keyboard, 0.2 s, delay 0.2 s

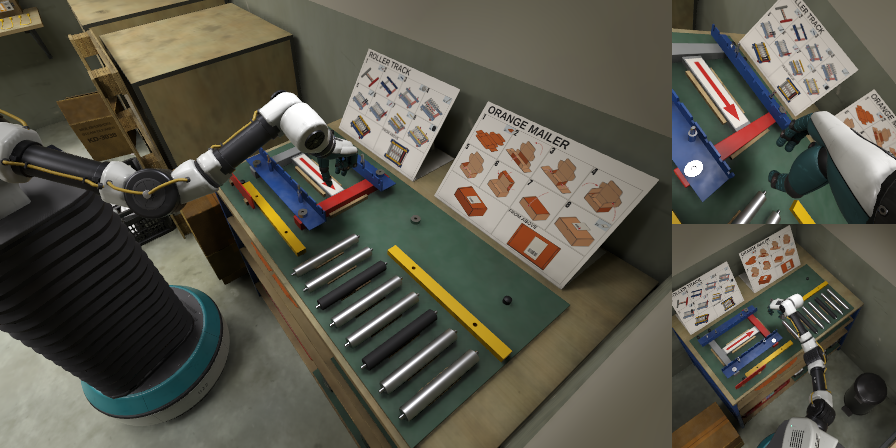R -38 560 693, 0 100 0, 55 0 84, 35, tips 15 22 124, 24 72 126, 6 72 125, -10 40 66, -22 39 59. Base. Camera 757, -5 73 68, 100 6 0

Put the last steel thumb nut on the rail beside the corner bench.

> d1 f1 s2 B 4 -23 0.8
